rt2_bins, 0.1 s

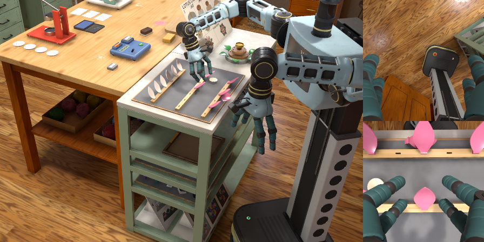R 341 -374 956, -34 28 -90, 64 77 0, 47, tips 19 -31 131, 19 32 131, -19 30 131, -19 -32 131. L 430 349 1190, 0 0 -100, 24 -97 0, 112, tips 19 66 131, 19 -66 131, -19 -66 131, -19 66 131. Base. Camera 876 1212 1918, -22 -78 -59, -97 25 3

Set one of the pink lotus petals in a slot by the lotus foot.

0 128 128 124 128 128 128 139 128 128 128 128 128 128 128 128 128 128 128 128 128 128 128 128 128 128 0 128 128 128 128 128 128 128 128 128 128 128 128 128 128 128
